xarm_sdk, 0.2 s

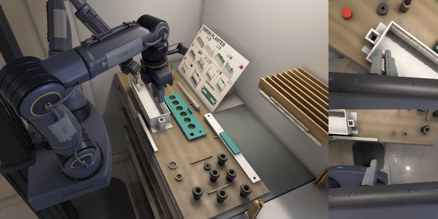R 352 -190 352, 7 1 -100, 15 -99 0, 22. L 402 271 109, 35 20 -91, 50 -87 0, 5. Base. Camera 144 -745 854, 28 67 -69, 93 -38 0
right.set_servo_cartesian([351.5, -189.9, 351.6, 179.9, -3.9, 8.5])
right.set_gripper_position(172)
left.set_servo_cartesian([402.3, 271.5, 108.8, 179.8, -23.9, 29.8])
left.set_gripper_position(36)
base.move(0.0, 0.0, 0.0)

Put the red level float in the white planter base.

right.set_servo_cartesian([351.6, -190.1, 351.9, 179.9, -3.9, 8.5])
left.set_servo_cartesian([401.9, 271.0, 101.2, 179.8, -24.1, 29.7])
left.set_gripper_position(0)
base.move(0.2, 0.2, 0.0)
